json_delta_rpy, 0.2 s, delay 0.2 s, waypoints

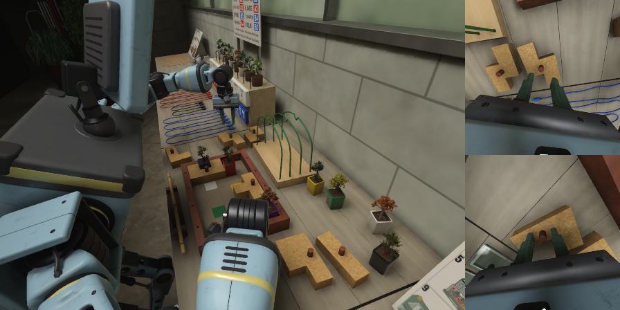R 386 -297 52, 0 1 -100, 53 85 1, 34. L 540 373 120, 1 -2 -100, -91 42 -1, 34. Base. Camera 293 -581 601, 21 80 -56, 95 -31 -8

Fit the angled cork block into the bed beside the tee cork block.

{"right": {"position": {"x": -0.1, "y": -0.1, "z": 0.3}, "rotation": {"roll": -0.4, "pitch": 0.2, "yaw": -0.5}, "grip": 0.00}, "base": {"forward": -0.1, "left": 0.2, "turn_left": 0.0}}
